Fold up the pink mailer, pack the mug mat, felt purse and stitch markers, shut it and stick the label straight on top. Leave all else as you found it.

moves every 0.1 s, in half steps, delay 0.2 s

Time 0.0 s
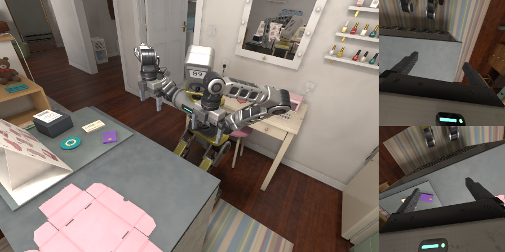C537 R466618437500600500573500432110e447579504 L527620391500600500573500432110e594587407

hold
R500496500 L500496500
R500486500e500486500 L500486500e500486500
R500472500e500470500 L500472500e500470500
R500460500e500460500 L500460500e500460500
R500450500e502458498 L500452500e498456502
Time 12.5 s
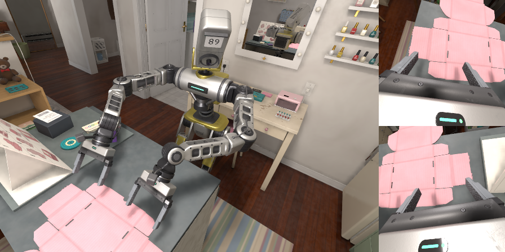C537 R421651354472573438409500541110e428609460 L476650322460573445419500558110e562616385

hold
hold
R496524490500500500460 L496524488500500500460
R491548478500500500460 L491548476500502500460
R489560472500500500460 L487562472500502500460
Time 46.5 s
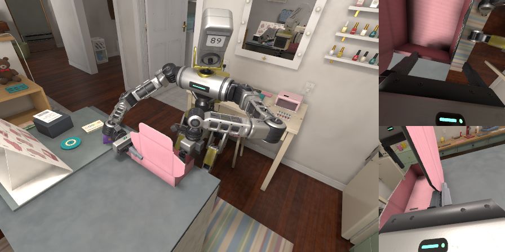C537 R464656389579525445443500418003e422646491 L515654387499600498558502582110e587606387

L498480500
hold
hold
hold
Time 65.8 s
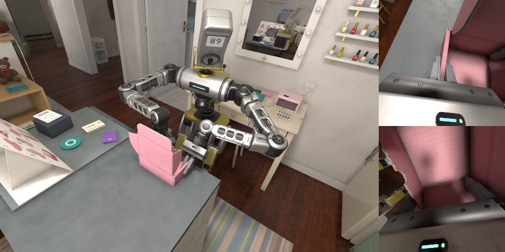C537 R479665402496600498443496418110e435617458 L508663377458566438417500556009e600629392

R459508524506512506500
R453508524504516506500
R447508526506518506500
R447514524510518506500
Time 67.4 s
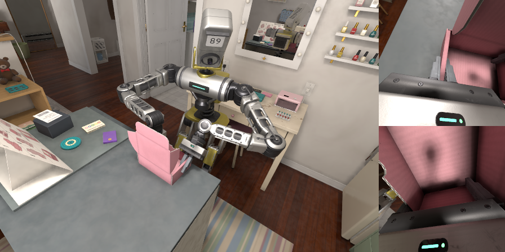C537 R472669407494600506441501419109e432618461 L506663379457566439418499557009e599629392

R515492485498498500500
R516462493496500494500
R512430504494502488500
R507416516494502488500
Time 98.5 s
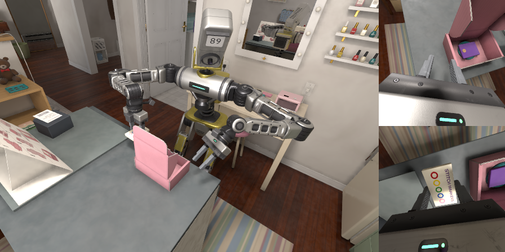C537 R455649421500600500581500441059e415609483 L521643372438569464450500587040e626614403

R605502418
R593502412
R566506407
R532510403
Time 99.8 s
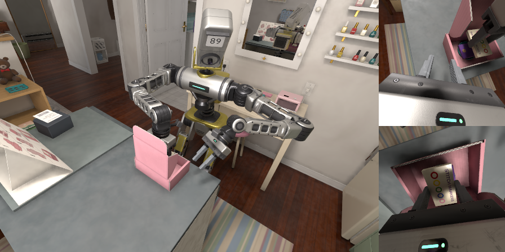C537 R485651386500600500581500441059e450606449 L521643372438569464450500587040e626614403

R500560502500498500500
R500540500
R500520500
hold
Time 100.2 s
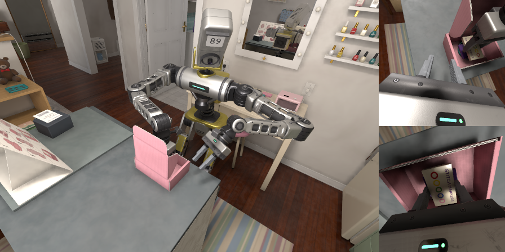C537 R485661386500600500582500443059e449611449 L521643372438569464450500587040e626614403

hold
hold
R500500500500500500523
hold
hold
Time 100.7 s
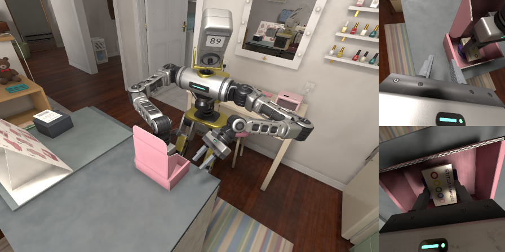C537 R485663386500600499582500443060e449612449 L521643372438569464450500587040e626614403

hold
R502484506 L494502498500512506500
R505454514 L484504497503532518500
R507432520 L480504497503546528500
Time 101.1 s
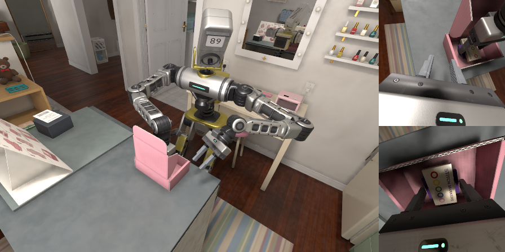C537 R485663386500600500582500443082e449612449 L521643373437569465451500587040e626614403

R507432530 L480502495501548532500
R508442542500502498500 L480502493499546532500
R508448550 L480502495499546530500e482540491
R506444548499510486500 L478500497501552534500e463572485
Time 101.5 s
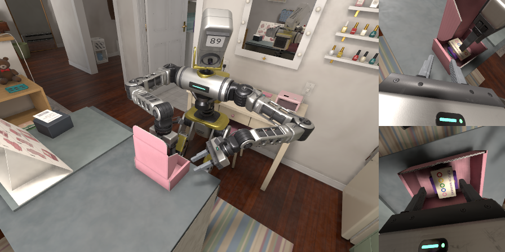C537 R486650392500600499582499443082e446607450 L517644371417555489482491598040e629616406

R501436538495526468500 L478502499502562540500e435594476
R493432526490540452500 L478502499502566544500
R489434516488548442500 L480500499502564544500
R486436511488550438500 L482504501499554538500
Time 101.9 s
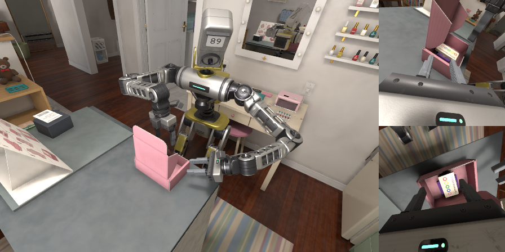C537 R487637401516599495572485433082e437604456 L512645370409531526525491596040e620630403

R484432507487554434500 L476514511499534522500
R482426501487556432500 L471522517498516510500
R478428489489556430500 L475526517500506502500
R475436471495552426500 L482528513
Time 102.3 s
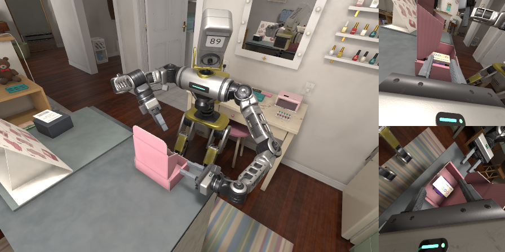C537 R484622403552581472527453416082e423611470 L507647372418511556556499583040e600641397

R474446449501548424500e485546539 L490526506
R471454431503546422500 L498522502
R467456423505544422500 L502524498
R465458421505544422500 L500528500
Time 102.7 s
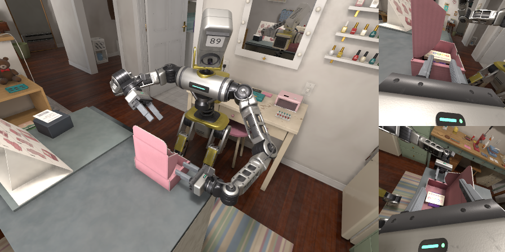C537 R479609395571545446467453418082e417620482 L504651374418510557557500582040e596644397

R463460421505542422500 L498530502
R465466431503538432500
R476482459500524460500
R491494484499508486500
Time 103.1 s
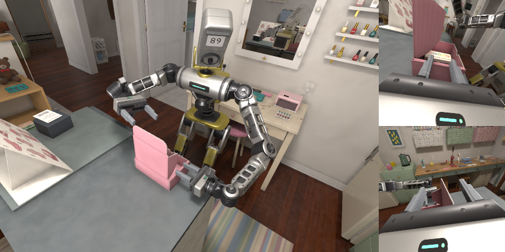C537 R471599379565507425425489434082e419629482 L504651374418507557557501582040e596644397

R498500494500502496500
hold
hold
hold
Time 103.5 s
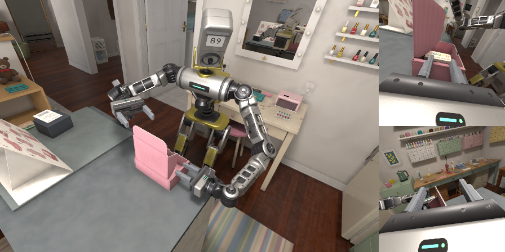C537 R469598376560499420420499440082e420632482 L504651374418507557557500582040e595644397

hold
hold
R498502494
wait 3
R487510480500500500486
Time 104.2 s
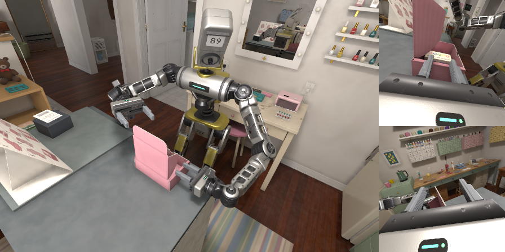C537 R469598376560499420420498440082e420632481 L504651374418507557557500582040e595644397

R477518465
R470524457
R472522461
R483526475
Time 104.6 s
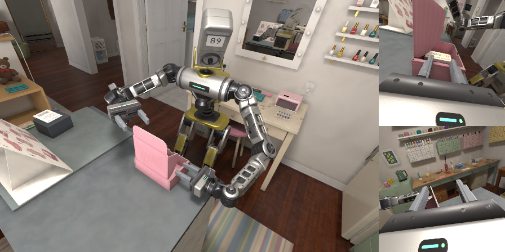C537 R466600371560499420420498440068e422633479 L504651374418507557557500582040e595644397

R494526492
R504520506498500502500
R511512516496500504500
R515512519494500506500
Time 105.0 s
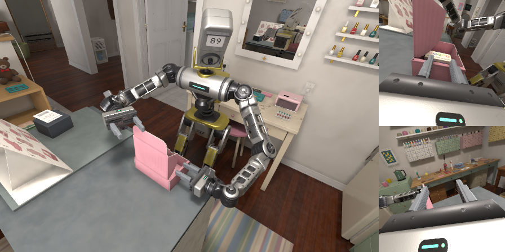C537 R463605368560499420420498440068e424635476 L504651374418507557557500582040e595644397

R515516519492500506500
R517522521490500510500
R519528523487500515500
R519538523481500519500
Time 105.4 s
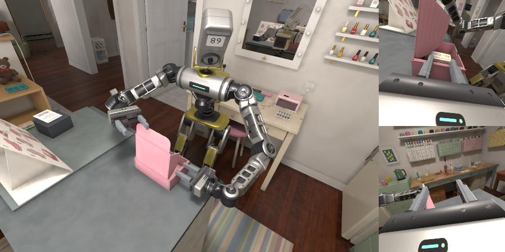C537 R467604373560496420420492441068e423638480 L504651374418507557557500582040e595644397

R517548523479500521500
R515560517475500523500
R513550516471500521500
R508546510477500517500
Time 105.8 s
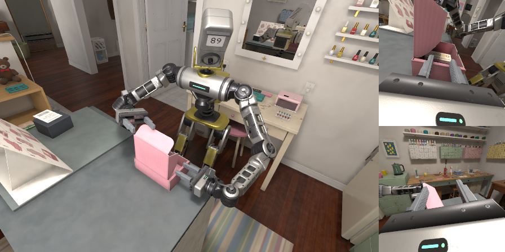C537 R471609379560492421422475443068e423643485 L504651374418507557557500582040e595644397

R504546500488498512500
R506538488515486513500
R507526482539472515500
R507518482551466516500
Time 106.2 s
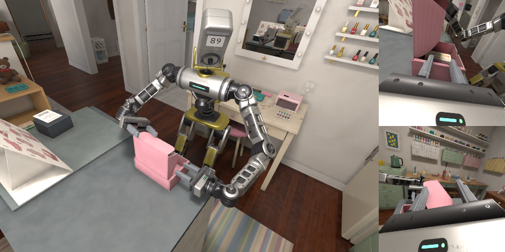C537 R473618381563489423426460446068e429653489 L504651374418507557557500582040e595644397

R505520484553468512500
R498520488550484494500
R492522490547502478500
R490526492547512470500
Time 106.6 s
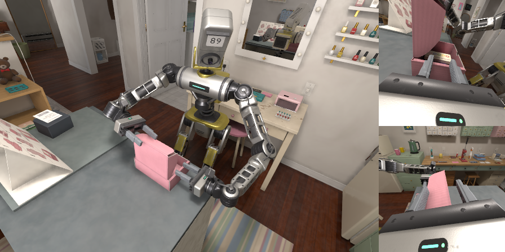C537 R474621378579519441445479419068e425639478 L504651374418507557557500582040e595644397

R490524492543512470500
R492518494527508481500
hold
R496506496502502500500
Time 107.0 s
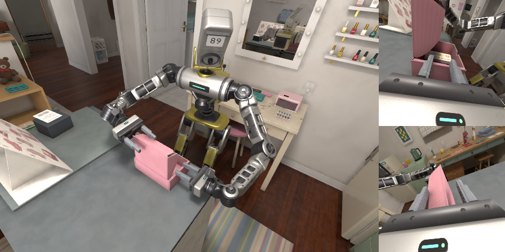C537 R473625377579521443439517422068e425636476 L504651374418507557557500582040e595644397

hold
hold
R504510510516508487474
R513516522531514475500
R519520529527512479500
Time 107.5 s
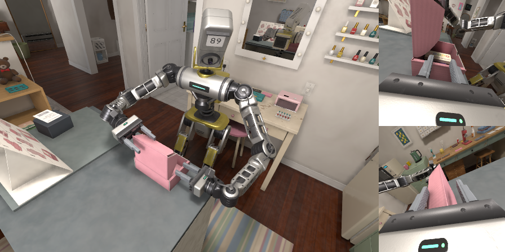C537 R473625376579521443439520423068e425636476 L504651374418507557557500582040e595644397

R519520531512510490500
R523526535486508509500
R525532537465504525500
R525540537453502534500
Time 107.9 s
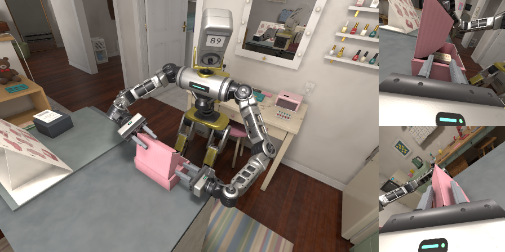C537 R477628382577520440437540433043e422638483 L504651374418507557557500582040e595644397

R523542535449502534500
R521544531449500534500
R519544525451500532500
R515544519457502528500
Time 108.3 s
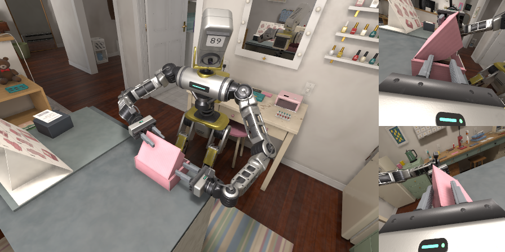C537 R482634391572517433432504427042e421645493 L504651374418507557557500582040e595644397

R511540516463502523500
R506536510471500519500
R504530508481500515500
R500522508502500502500
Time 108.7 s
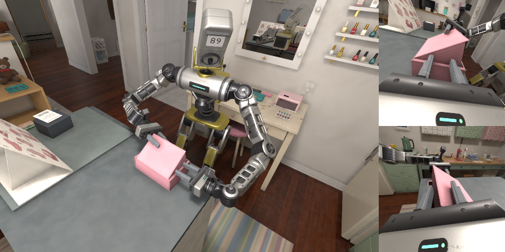C537 R486642396570511429435468431043e424653501 L504651374418507557557500582040e595644397

R498514508526498489500
R496512508537496481500
R496512508541494478500
R496514506541490476500
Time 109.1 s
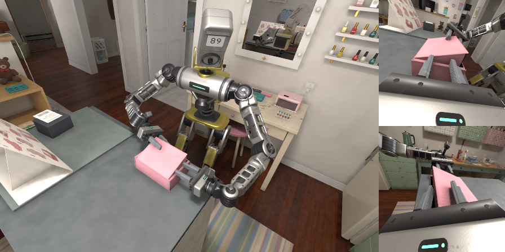C537 R487647398570512430437466430043e425654502 L504651374418507557557500582040e595644397

R498518502541490474500
R500520500537490475500
R502514500521494485500
hold
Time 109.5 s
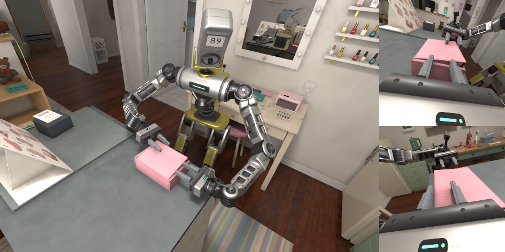C537 R487649399578519440439499421042e424652500 L504651374418507557557500582040e595644397

hold
R498502498500500500500 L500502498500500500500
hold
hold
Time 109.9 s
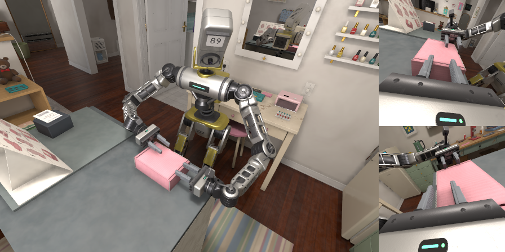C537 R487651399581519444441510420042e424652498 L504651374418507557557500582040e595644397

hold
hold
R500506500508498494500 L502518498496500494500
R502506502516498489500 L502526498494500490500
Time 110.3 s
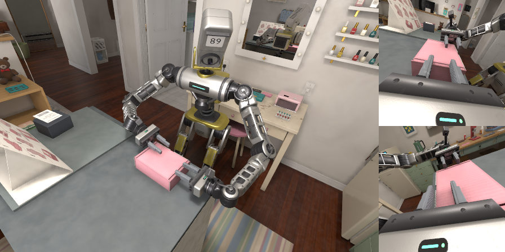C537 R487651399581519444442510419042e424653498 L504651374418506557557500582040e595645397

R502486502514498491500 L502518498
R502464502 L502506498
R500466498 L502492498
L500482498
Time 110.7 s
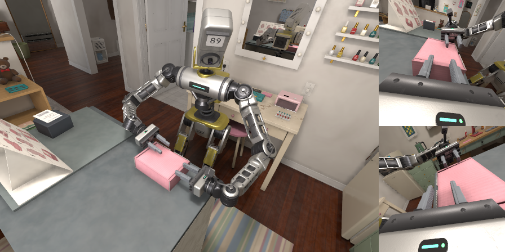C537 R487650399582519446443519420042e424652498 L504651374418509557557501582040e595644397

L498480500
L500492500
hold
hold
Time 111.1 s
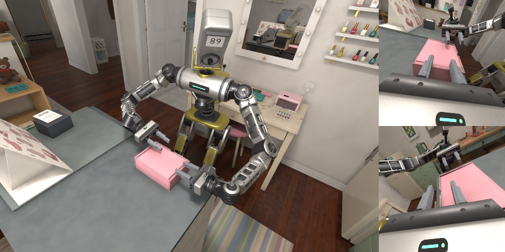C537 R487646399582519447443519420042e423650497 L504649373419511557557500582040e596642396

L500500500
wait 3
R500500502
R502500504
hold
hold
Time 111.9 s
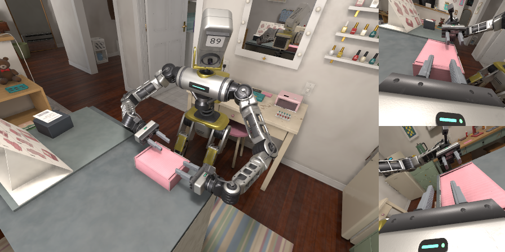C537 R487646399582519447444519420042e423650497 L504649373419511557557500582040e596642396

hold
R480472501504508502482 L500478500500500498460
R456446506508518502500 L498458500496500494500
R425446521514528491500 L492458498489500486500
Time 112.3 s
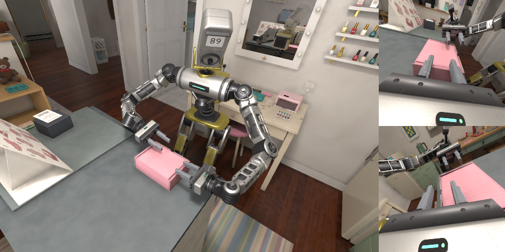C537 R487645400582519446443520420041e423650497 L504648373419511557557500582037e596642396

R403466538519532477500 L484476497483500477500
R388480548521536467500 L480488495477500467500
R382484555521538463500 L480494493475498463500
R380486555521540463500 L480496493472500461500
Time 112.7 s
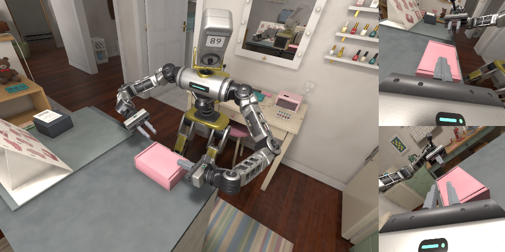C537 R470635405571519432431535437024e416642508 L502641373421527555558500582000e596636394

R380488555523538463500 L482496491472500461500
R378488555523538461500 L482496491472500461500
R384490555521538463500 L484496491475498463500
R408492542515530473500 L488494492479498471500
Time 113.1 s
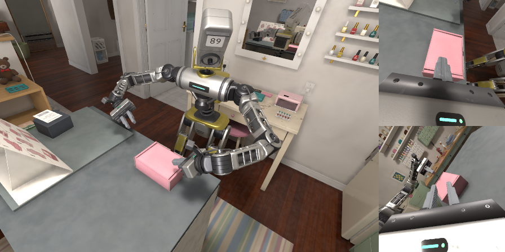C537 R444632417553514416430563466024e413633533 L498640371434559546557500582000e591626389

R435494529511520482500 L492496494485500481500
R449496522507516484500 L494498494489500484500
R451498522507516486500 L494498496489500484500
R445498526509518484500e504396510 L494496496489500486500e488488500
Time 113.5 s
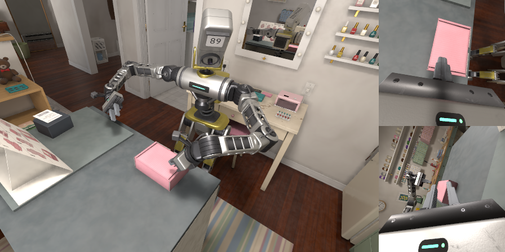C537 R426631426538515409439578487024e415618547 L495639369447576537557500582000e584617387

R417492537515526475500e517400513 L496500498494500492500e488482500
R388488552519536465500
R380490561521540463500
R394494554519536467500 L500500500
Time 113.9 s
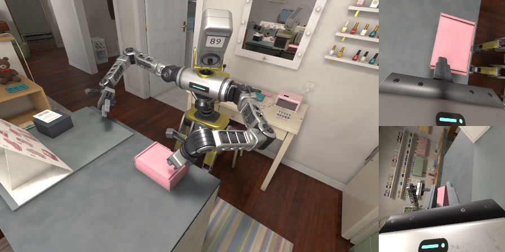C537 R410630433525519405451587504024e416599550 L494639369453582532557500582000e580613386

R435496531511522480500
R474500511506508490500
R494502502
R500500500500500500500
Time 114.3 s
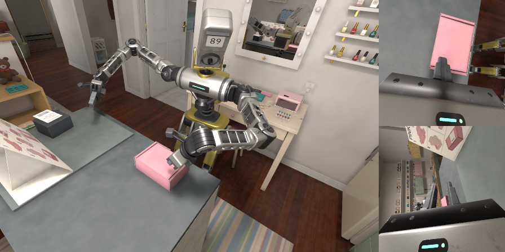C537 R392628442509526404471593522024e421585552 L494639369453582532557500582000e580613386

hold
hold
hold
B500500504
B500500510
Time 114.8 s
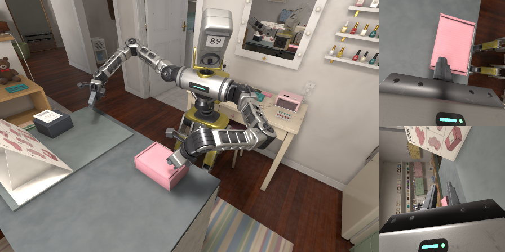C537 R392628442509526404472593523024e421585552 L494639369453582532557500582000e580613386

B500500518
B500500525
R502500498 L502500500 B500500532
B500500538
